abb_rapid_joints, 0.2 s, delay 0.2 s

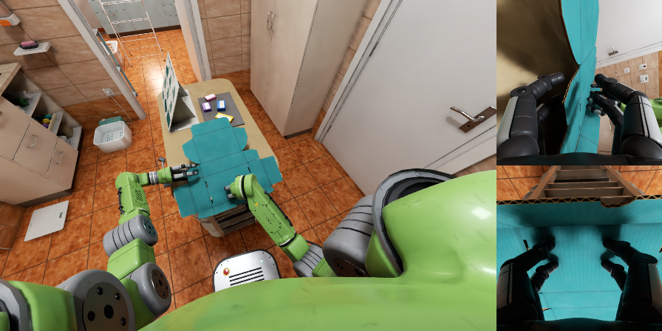R joints -27 -27 34 102 141 101 77, 440 -54 880, 43 7 -90, -13 99 1, 69, tips 18 -43 147, 18 43 146, -18 43 147, -18 -43 147. L joints 22 10 44 20 112 -121 88, 553 136 932, 15 -95 -28, -36 -31 88, 43, tips 18 30 147, 18 -30 147, -18 -30 147, -18 30 147. Torso joints 769. Base. Head -14 57. Camera 98 -16 1603, 53 -13 -84, -24 -97 0
T_ROB_R: MoveAbsJ [-26.7,-26.8,33.9,101.5,140.9,101.0,77.0], vmax, fine, tool0;
T_ROB_R: g_MoveTo 69.1;
T_ROB_R: Set_thumb [18.4,-42.5,146.5];
T_ROB_R: Set_index [18.4,42.6,146.4];
T_ROB_R: Set_middle [-18.4,43.4,146.6];
T_ROB_R: Set_ring [-18.4,-42.9,146.9];
T_ROB_L: MoveAbsJ [22.1,9.8,44.1,20.3,112.1,-120.5,88.1], vmax, fine, tool0;
T_ROB_L: g_MoveTo 43.4;
T_ROB_L: Set_thumb [18.4,29.6,146.6];
T_ROB_L: Set_index [18.4,-29.9,146.6];
T_ROB_L: Set_middle [-18.4,-29.7,146.5];
T_ROB_L: Set_ring [-18.4,30.0,146.7];
Set_torso [768.8];
Set_base [0.0,0.0,0.0];
Set_head [-14.0,56.9];

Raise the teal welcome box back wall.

T_ROB_R: MoveAbsJ [-25.4,-23.7,35.6,96.9,139.3,107.4,71.9], vmax, fine, tool0;
T_ROB_R: g_MoveTo 71.8;
T_ROB_R: Set_thumb [18.4,-42.8,146.6];
T_ROB_R: Set_index [18.4,43.9,147.5];
T_ROB_R: Set_middle [-18.4,43.3,146.7];
T_ROB_R: Set_ring [-18.4,-42.7,146.5];
T_ROB_L: MoveAbsJ [17.4,6.5,46.1,24.4,109.5,-116.2,83.4], vmax, fine, tool0;
T_ROB_L: g_MoveTo 43.9;
T_ROB_L: Set_thumb [18.4,29.7,146.6];
T_ROB_L: Set_index [18.4,-30.4,146.6];
T_ROB_L: Set_middle [-18.4,-30.1,146.6];
T_ROB_L: Set_ring [-18.4,30.5,146.8];
Set_base [0.0,-0.1,0.0];
